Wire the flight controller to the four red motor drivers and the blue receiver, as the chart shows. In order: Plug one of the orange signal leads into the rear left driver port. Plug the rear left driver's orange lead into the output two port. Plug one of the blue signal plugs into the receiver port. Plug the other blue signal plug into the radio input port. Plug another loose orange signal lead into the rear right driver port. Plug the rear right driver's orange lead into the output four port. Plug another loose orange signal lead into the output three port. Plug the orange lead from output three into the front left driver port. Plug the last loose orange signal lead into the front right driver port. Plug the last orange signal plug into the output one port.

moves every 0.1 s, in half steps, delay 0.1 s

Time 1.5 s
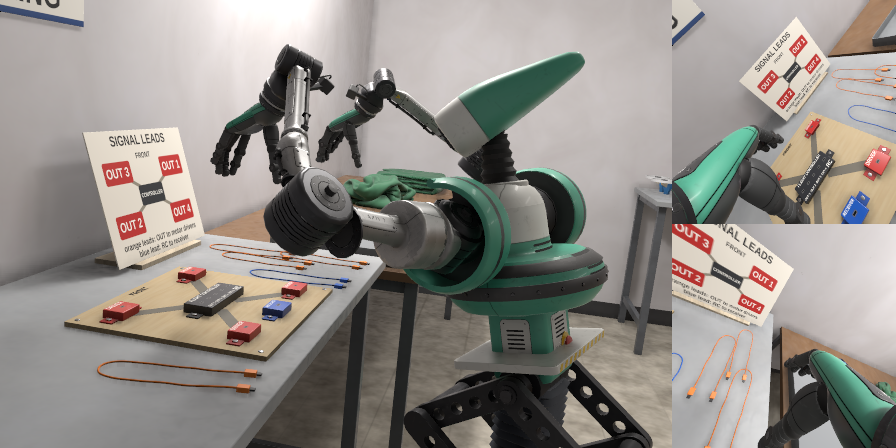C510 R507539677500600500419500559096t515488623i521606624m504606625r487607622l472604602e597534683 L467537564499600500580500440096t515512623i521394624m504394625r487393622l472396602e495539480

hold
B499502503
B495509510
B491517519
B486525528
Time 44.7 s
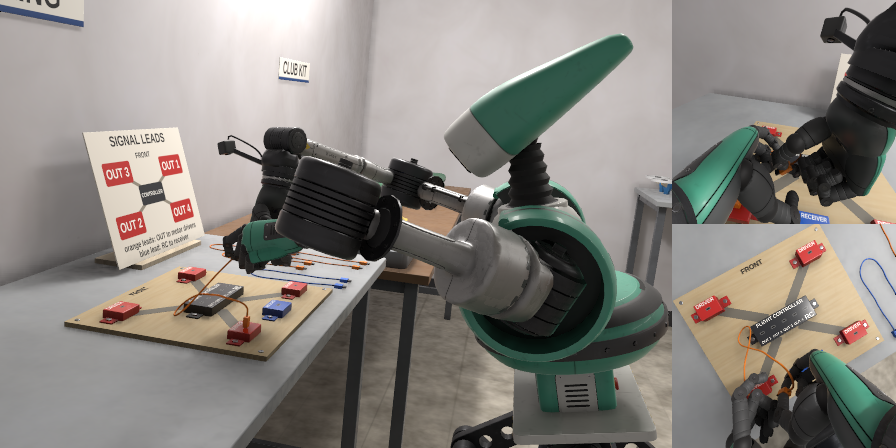C510 R473572542502565424481575564000t518537606i519555609m507545562r490543556l478542551e542543612 L473573545479571567598512518037t515489613i515417614m506457574r490460565l479462558e502529433

L505498481l500499501
L506496465
L508494454500502500500l500499501
R496500501503496501500 L502496456497510503500
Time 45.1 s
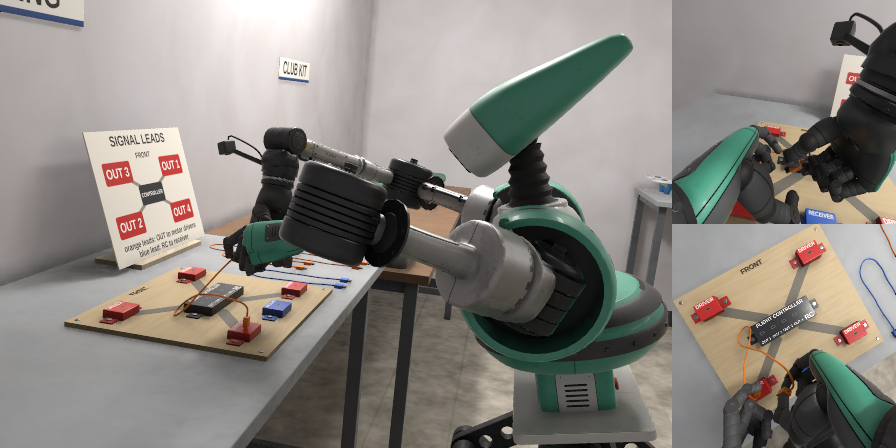C510 R473572542502565424481575564000t518537606i519555609m507545562r490543556l478542551e542543612 L474573540479571567598512518037t515489613i515417614m506456574r490460566l479461559e503530429

R493500503506492504500 L491500467493516505500e524502452
R484502508509486507500 L480506482490522508500
R477502513513480512500 L473506496487530510500
R474506517519476514500 L470512501484534508500
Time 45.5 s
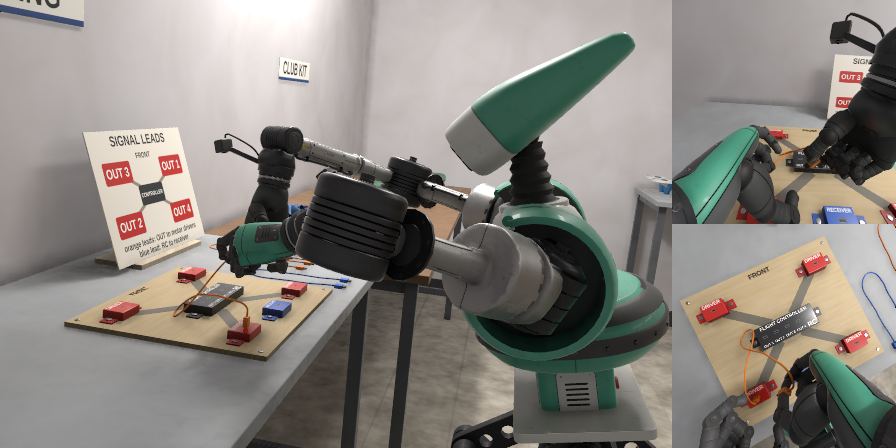C510 R471572543506569428473571566000t518537606i519555609m507545562r490543556l478542551e542542611 L472573534484574565598517504037t515489613i515417614m506456574r490460566l478461559e508531419

R471506518520474513500 L467508502487532510500
R472506517520472513500 L468508502487532510500
R472504517519472516500 L468508502487534510500
R472504517519474516500 L468506502487534511500e503484503
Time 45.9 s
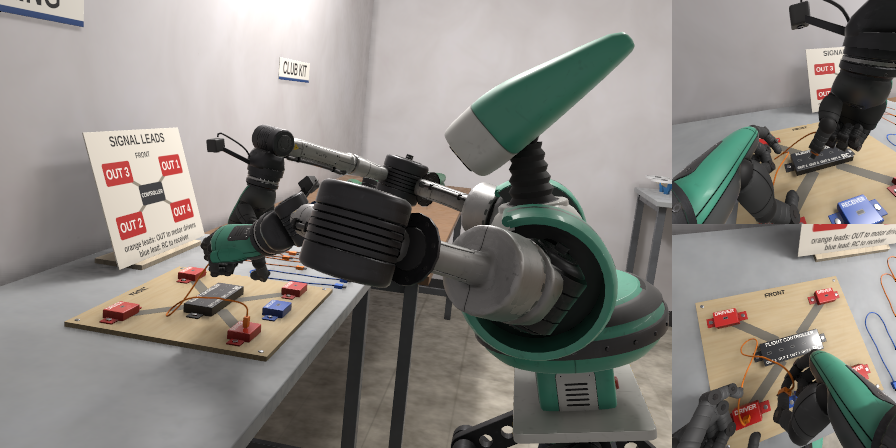C510 R465574548511580440453557567000t518537606i519555609m507545562r490543556l478542551e539540608 L465576534495580559595522478037t515489613i515417614m506456574r490460566l478461559e509532417

R472506517519474516500 L468508502485532512500
R472506517519474516500 L471510503485532510500
R472506517521474515500 L474510504485534510500
R474506517521472515500 L479512502487532511500e491498516
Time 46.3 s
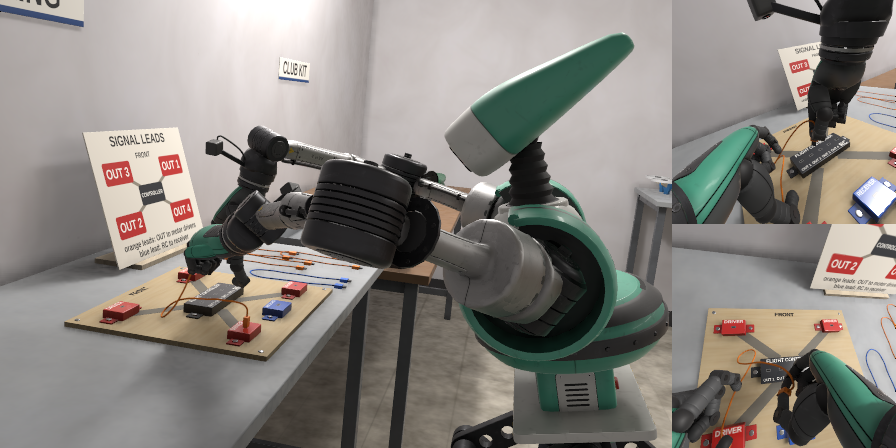C510 R459576552512588455434541563000t518537606i519555609m507545562r490543556l478542551e538540606 L459578534502586551585525453037t515489613i515417614m506456574r490460566l478461559e509528419

R474506517519472514500 L486516501487530511500e488516509
R474506515519474514500e502494499 L494518500490524508500e490520506
R474508515519474516500 L498512501493516505500
R479508513519472516500 L500506500497508503500
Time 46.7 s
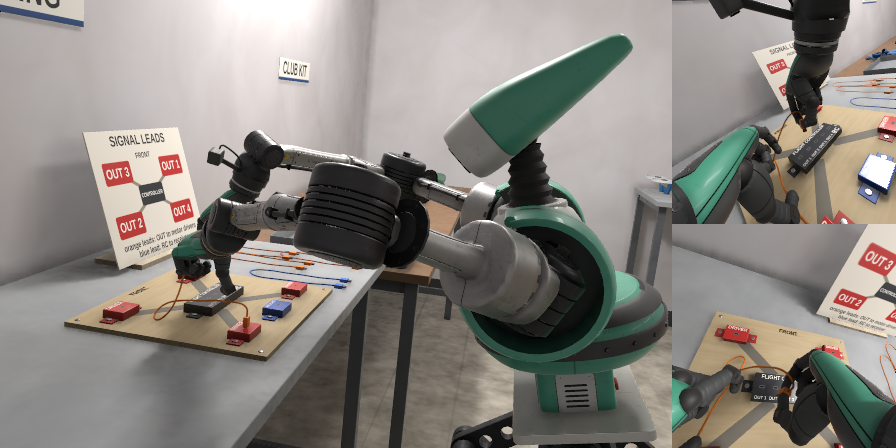C510 R453578556510595471419525553000t518537606i519555609m507545562r490543556l478542551e538539606 L456582535506590543572526436037t515489613i515417614m506456574r490460566l478461559e507529422

R487516510519472516500
R491524506519474516500 L503500501500502500500
R496530501519474514500
R501532497519474514500
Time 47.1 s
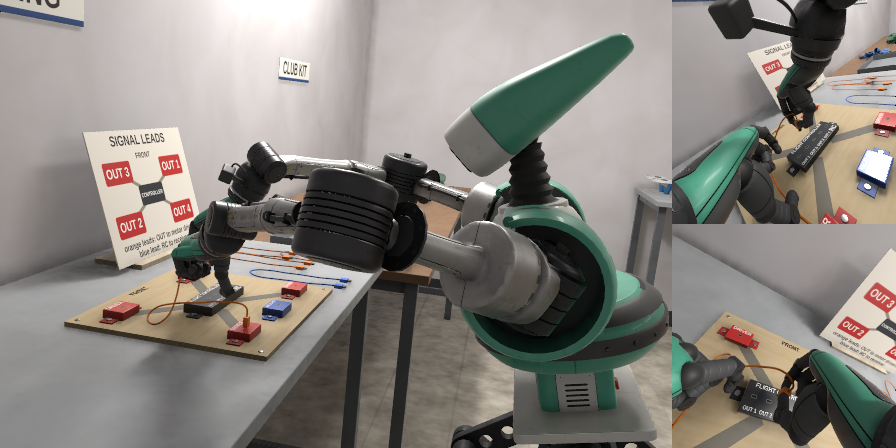C510 R449582558503599486408508538000t518537606i519555609m507545562r490543556l478542551e539540607 L456582535506590542570526433037t515489613i515417614m506456574r490460566l478461559e506531422

R503530497519476514500
R504524499513480512500
R502516499509486507500
R502508499
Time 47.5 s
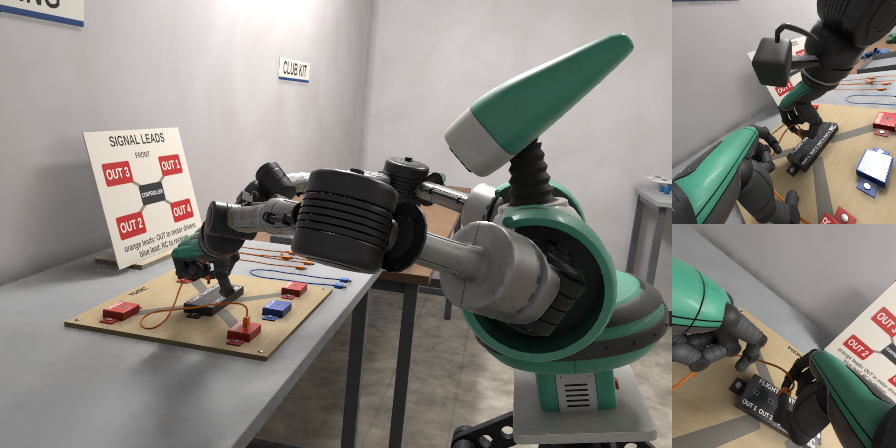C510 R449588559495600498403496522000t518537606i519555609m507545562r490543556l478542551e541542610 L456582535506590542570526433037t515489613i515417614m506456574r490460566l478461559e506531422

hold
R500500500500500500500
R500500500
L500498500
hold
Lt504495503i506507504
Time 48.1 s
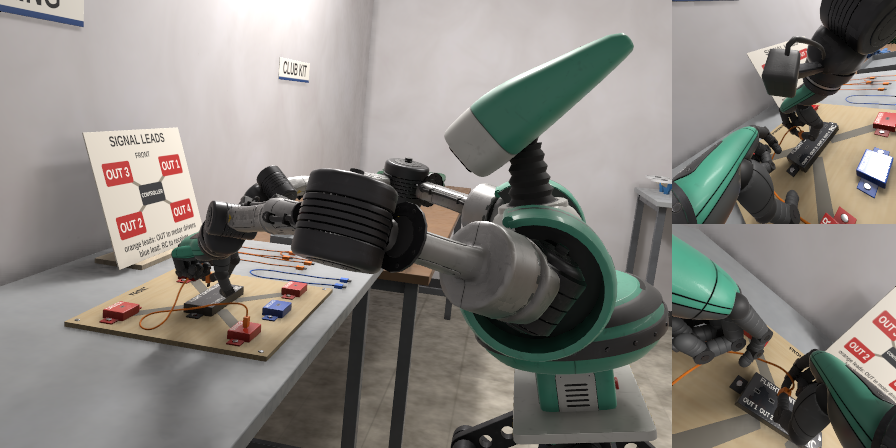C510 R449589559494600499402494520000t518537606i519555609m507545562r490543556l478542551e541542610 L456582535506590542570526433037t515489613i515417614m506456574r490460566l478461559e506531422

Lt505477501
Lt505469500i504507504
Lt503468497i500507503
Lt504469492i500504503
